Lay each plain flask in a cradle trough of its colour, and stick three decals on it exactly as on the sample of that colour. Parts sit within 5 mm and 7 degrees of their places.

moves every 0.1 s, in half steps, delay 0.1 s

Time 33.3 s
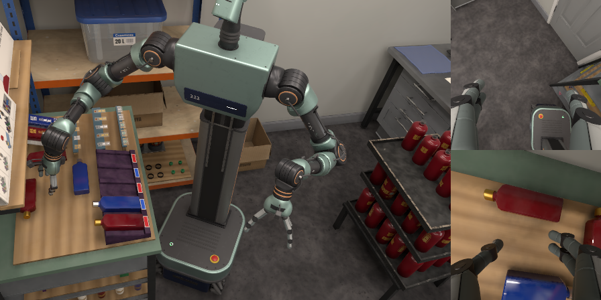C545 R374808492473596495444488582073t500454645i512544646m488545646e411745572 L574777431487590459404500529126t500575645i512426647m488426647e633753508

R492498499519434506500
R491498497519434506500
R490500499519434506500
R492500499519432506500
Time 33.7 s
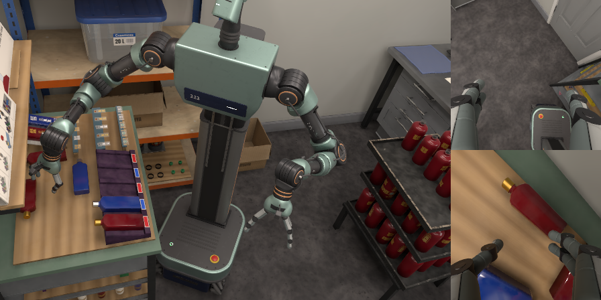C545 R371809492470595494414476544073t500454645i512544646m488545646e411745571 L574777431487590459404500529126t500575645i512426647m488426647e633753508

R492498499518434508500
R492498499520434509500
R492498499520436509500
R492498497521434507500
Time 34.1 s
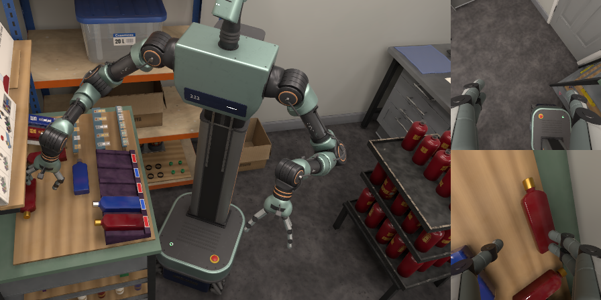C545 R369809491468595493405468495073t500454645i512544646m488545646e411745571 L574777431487590459404500529126t500575645i512426647m488426647e633753508

R492498497521434507500
R492498499522434509500
R492498499522434509500
R492498499522436509500
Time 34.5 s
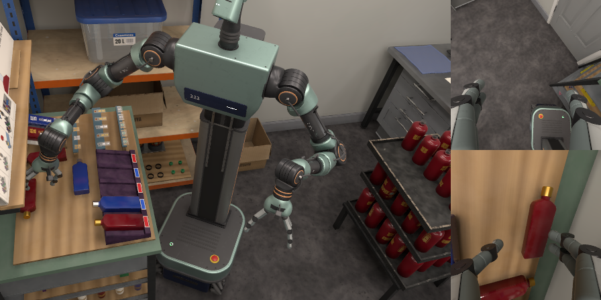C545 R367809490466594492422467447073t500454645i512544646m488545646e411745571 L574777431487590459404500529126t500575645i512426647m488426647e633753508

R492498499522436509500
R492498499525436508500
R492498499525436508500
R492498499524436510500
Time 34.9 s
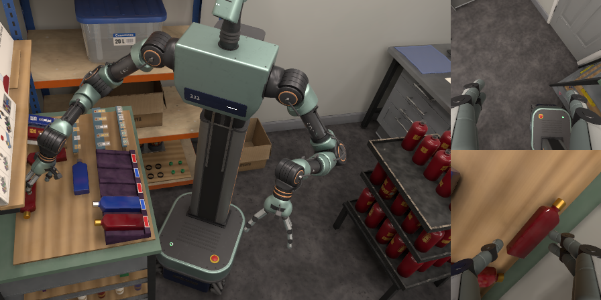C545 R366809490464593491452473416073t500454645i512544646m488545646e411746570 L574777431487590459404500529126t500575645i512426647m488426647e633753508

R491498501524434510500
R491498501524436510500
R492498499524436510500
R492498499526436511500
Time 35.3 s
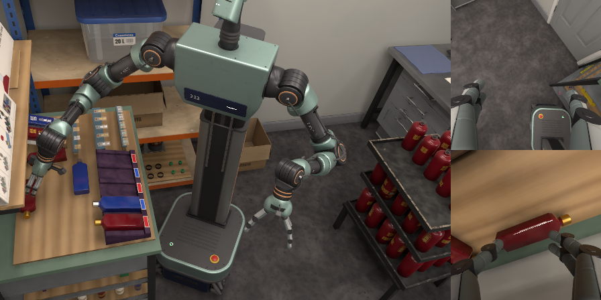C545 R363809489462592490504490401073t500454645i512544646m488545646e411745570 L574777431487590459404500529126t500575645i512426647m488426647e633753508

R492498499527436509500
R492498499527438509500
R492498499526438511500
R494496500526436511500
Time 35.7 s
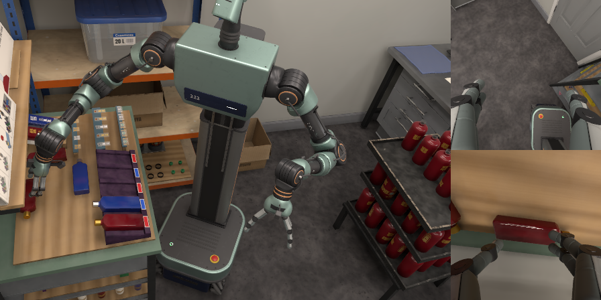C545 R361809489460591489548510413073t500454645i512544646m488545646e411746570 L574777431487590459404500529126t500575645i512426647m488426647e633753508

R494496500528436511500
R492498499528438511500
R492498497528438511500
R492498499528438511500
